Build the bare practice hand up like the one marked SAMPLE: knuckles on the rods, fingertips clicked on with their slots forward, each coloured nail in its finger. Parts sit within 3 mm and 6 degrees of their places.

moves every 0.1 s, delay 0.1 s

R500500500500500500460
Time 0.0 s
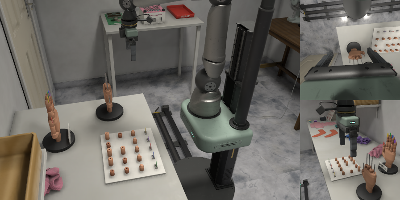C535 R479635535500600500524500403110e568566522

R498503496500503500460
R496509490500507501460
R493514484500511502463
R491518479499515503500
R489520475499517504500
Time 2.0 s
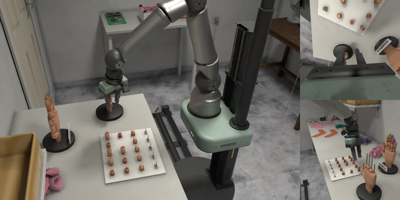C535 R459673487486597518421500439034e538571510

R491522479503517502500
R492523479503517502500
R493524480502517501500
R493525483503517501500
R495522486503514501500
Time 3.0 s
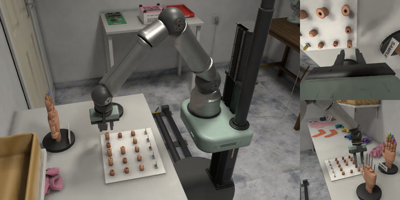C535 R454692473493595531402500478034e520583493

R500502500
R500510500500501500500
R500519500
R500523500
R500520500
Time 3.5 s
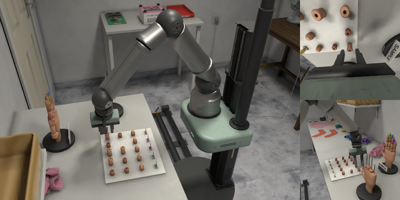C535 R454700473494595531402500479034e517585491

R500511500
hold
hold
R500500500500500500466
hold
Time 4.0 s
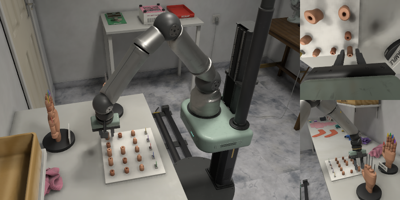C535 R454701473494595531402500479018e516586490

hold
hold
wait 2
R500489500
R500475501
R500462505
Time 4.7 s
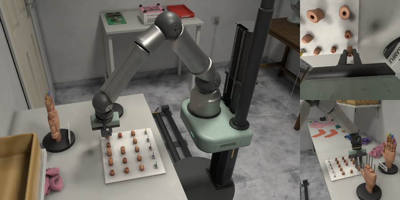C535 R454694473493595530402500479018e518584491

R500455510500499500500
R500453518
R501456526500499500500
R501461533
R501466538500499499500
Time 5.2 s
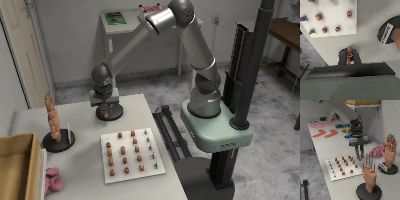C535 R454670487493595530403500477018e530575502

R500472542
R501478543501499500500
R501486536
R501494526
R500498514500500500500
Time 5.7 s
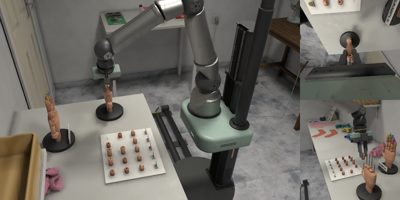C535 R454661506493595530403500476018e538570511

R500499504
R500500500
hold
R500501500500500500504
R500507500
R500513500
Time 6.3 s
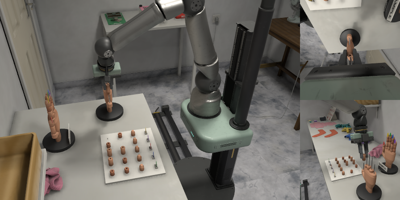C535 R454662506492595530403500476018e538570511

R500513499
R500512499
R500517500
R500521500
R500520500
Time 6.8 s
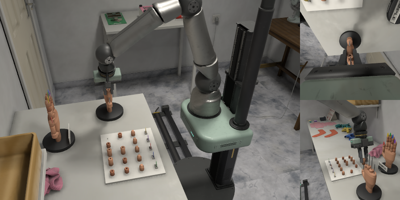C535 R454672506493595530403500476018e535572509

R500518500
R500511500
hold
hold
R500500500500500500516
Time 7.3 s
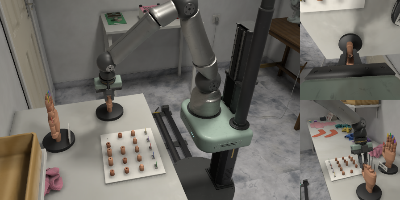C535 R454676506492595530403500476018e533573509

hold
hold
hold
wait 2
R500489500
R501478497
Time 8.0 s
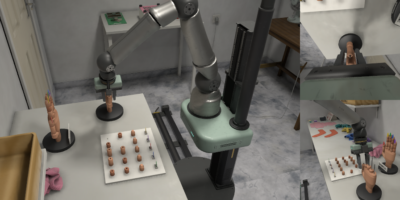C535 R454676506493595530403500476034e533572509

R506481486496500499500
R511492473493501498500
R514508466491501498500
R515523464491501498500
R514532466491501497500
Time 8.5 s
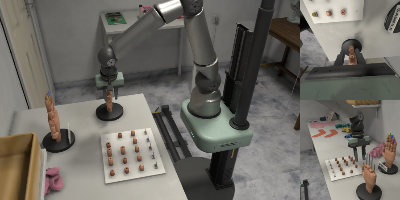C535 R459673494495598520403500477034e536571508

R513534467491501498500e486505496
R512535470491501498500
R511534474491501498500
R508528479492501499500
R506519487495501499500
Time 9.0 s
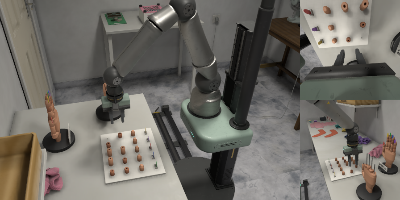C535 R466693476500600502402500479034e528575505

R503510494
R501503498499500500500
hold
hold
R500510500
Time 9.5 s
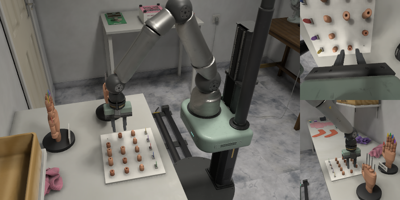C535 R467695475500600500402500479034e527575505

R500519500
R500521500
R500517500
R500509500
R500503500
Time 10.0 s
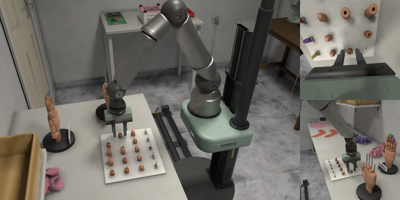C535 R467704475500600500402500479034e522579503

hold
R500500500500500500466
hold
hold
hold
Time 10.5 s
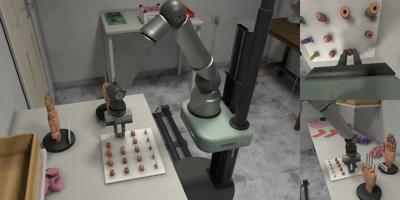C535 R467704475500600500402500479017e522579503

hold
hold
R500489500
R500476500
R499464503500499500500
R497456508
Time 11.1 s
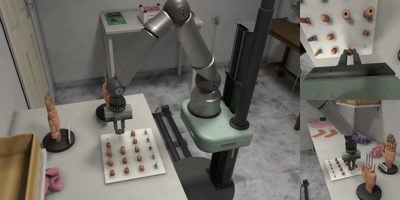C535 R467694475500600500402500479017e528575505

R495453514
R494454518
R492455522
R491457525500499500500
R490460528
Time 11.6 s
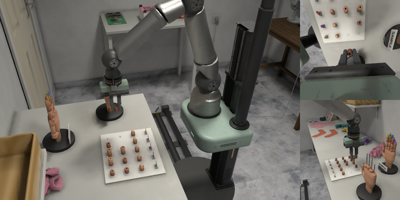C535 R463669486500600500402500478017e540570513

R490462530
R489463532
R488465535
R488468537500499500500
R487471539
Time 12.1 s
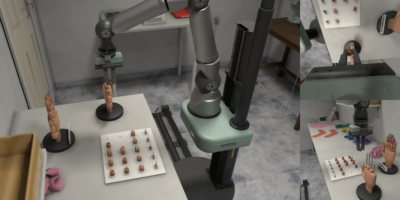C535 R457648504500600499403500477017e544568517

R485476541
R485484543501499499500
R486500542
R487514539
R491521526500500501500
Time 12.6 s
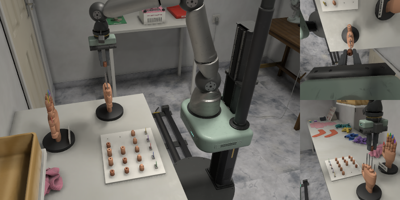C535 R448645529501600500403501476017e538570521

R496521513
R499512504
hold
hold
R500509499500500500504
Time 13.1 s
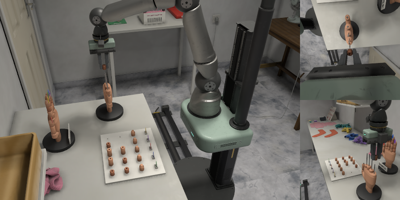C535 R448650531500600500403500476017e536571521

R500517499
R500517499
R501515500
R500520500
R500525500
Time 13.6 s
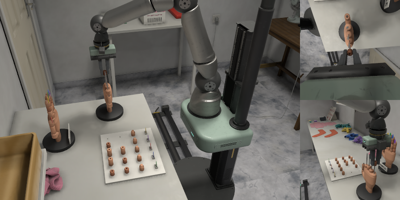C535 R448659530500600500403500476017e533571521

R500525500
R501522500
R500513500
hold
hold
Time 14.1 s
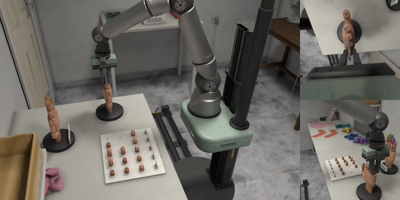C535 R448668530500600500403500476017e530573521

R500501500500500500517
hold
hold
hold
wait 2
R500487500
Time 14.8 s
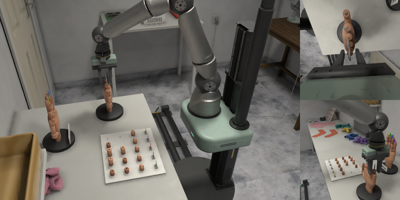C535 R448669530500600500403500476034e530573521

R500473500
R500461497
R500456492
R502458481
R503467470
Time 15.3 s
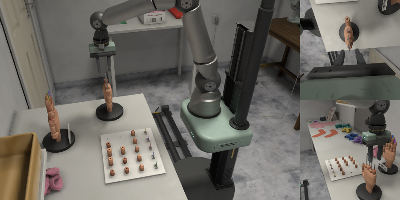C535 R449647524500600500403499476034e537570520

R504485460500501500500
R505503455
R505515454
R505523456
R505528459500501499500
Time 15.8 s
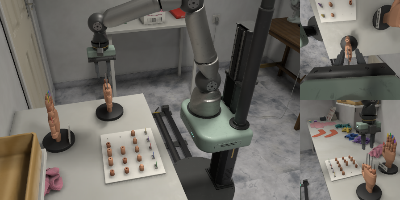C535 R451650502500600500403500477034e538570516

R504530460
R504532462
R504533463
R504534464e485507491
R504535465
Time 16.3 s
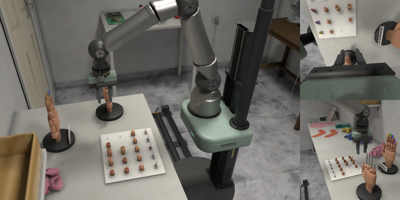C535 R454668481500600500403501478034e531573509

R504536467500501500500
R504537467
R503538469
R503537472
R502530479499501501500
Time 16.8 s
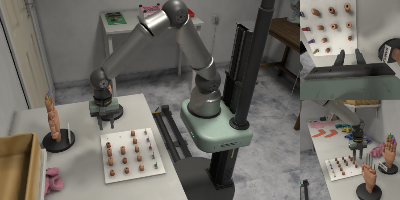C535 R456689463501600501402501478034e521580500

R501521486
R501510493
R500503498
hold
hold
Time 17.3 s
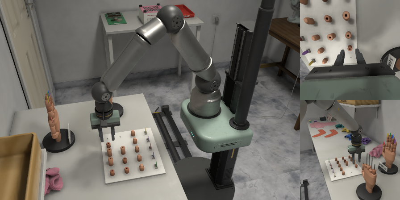C535 R456695460500600500402500479034e518582497

R500509501
R500519501
R500521500
R501517500
R500510500
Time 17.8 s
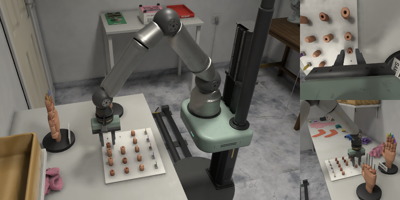C535 R456704460500600500402500479034e515585495

hold
hold
R500499500500500500466
hold
hold
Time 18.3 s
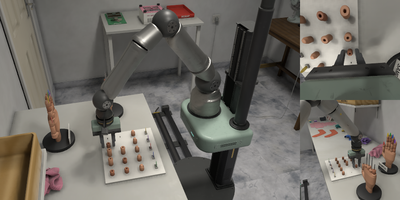C535 R456704460500600500402500479017e515585495

hold
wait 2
R500488500
R500475501
R499463508
R498455516
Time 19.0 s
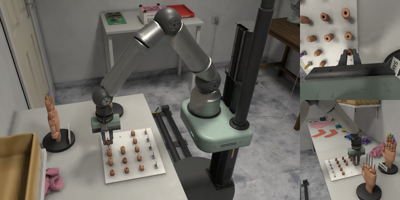C535 R456696460500600500402500479017e519581498

R497453524500499500500
R497456529
R496459532
R496460534
R496461536501499499500
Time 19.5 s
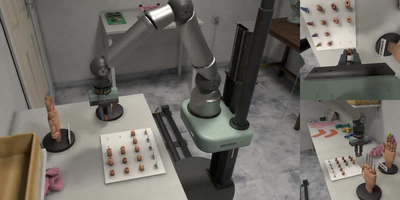C535 R454672475499600499402499478017e531573508

R496463538
R495465540
R496467541500500500500
R495469542500499500500
R495472545
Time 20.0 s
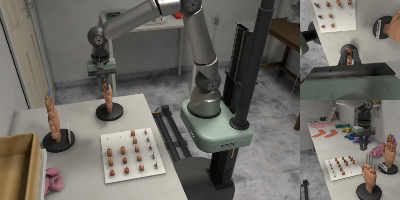C535 R452652497500600500403500477017e538570515

R495476547
R495482548
R494495548500499500500
R495508545
R497517531
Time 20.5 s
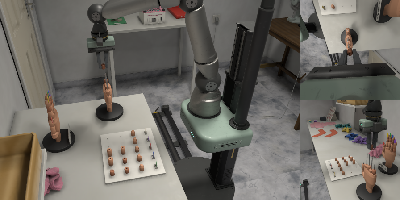C535 R449643524500600500403500476017e537570520

R498520516
R499513506
R500505502
hold
hold
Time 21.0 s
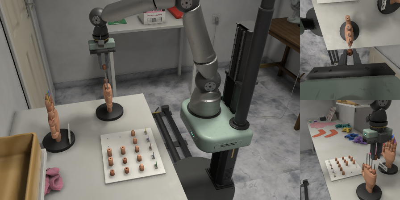C535 R448650530500600500403500476017e536571521

R500506500500500500504
R499513500
R499515500
R500513500
R501512500
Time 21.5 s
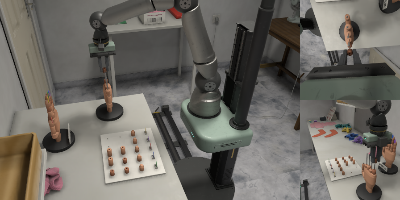C535 R448655530500600500403500476017e534571521

R500514500
R500516500
R500515500
R500509500
hold
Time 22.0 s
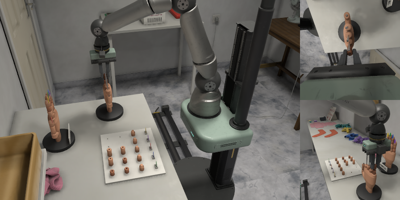C535 R448663530500600500403500476017e532572521

hold
R500500500500500500517
hold
hold
hold
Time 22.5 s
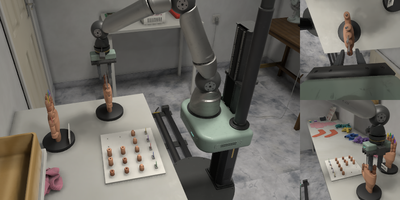C535 R448663530500600500403500476034e532572521

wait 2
R500487500
R500472499
R502461493
R504458485
R509468471
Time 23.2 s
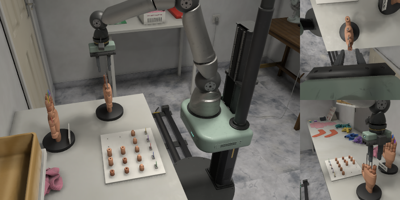C535 R449647527500600500403500476034e537570520

R512483459
R514499453500501500500
R514510453
R514518454
R513522455
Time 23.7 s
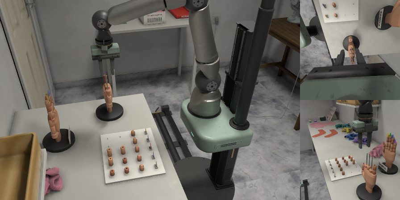C535 R457648503500600500403500477034e544568516

R513525456
R512527458500501500500
R512528459
R512529459
R512531460
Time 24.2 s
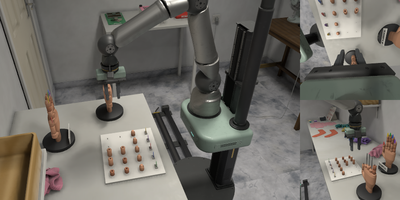C535 R464665477500600500403500478034e541570511

R511532462
R511534463500501500500e483508488
R511534463
R510535465
R510534468499500500500
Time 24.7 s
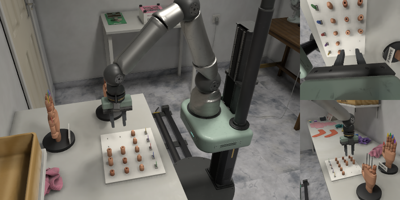C535 R470682458500600501402500479034e532574502

R507529476
R505521484
R502511492
hold
hold
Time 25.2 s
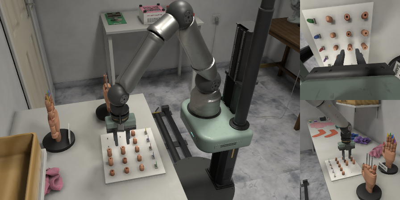C535 R472692450500600500402500479034e527578497

hold
R500510500
R501521500
R500523500
R500519500
R500511500
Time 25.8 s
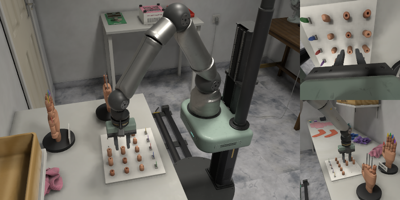C535 R472700450500600500402500479034e523581494

hold
R501500500
R500500500500501500466
R500500500
R500500500500500500500
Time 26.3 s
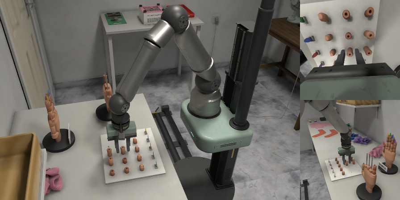C535 R472701450500600500402500479018e523581493

hold
hold
hold
R500487500
R500474501
R499461505
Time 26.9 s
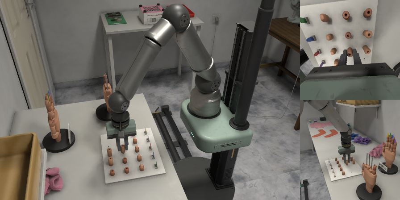C535 R472696450500600500402500479018e525579495

R496454511
R494451519500499500500
R492454525
R491458531
R489461535
